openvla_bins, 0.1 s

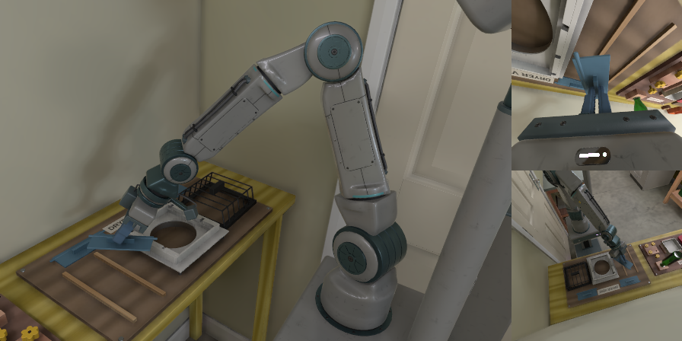R -291 140 851, -63 71 33, 5 46 -89, 6. Camera 646, 8 -88 -48

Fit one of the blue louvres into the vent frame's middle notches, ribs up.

133 126 133 128 113 120 0
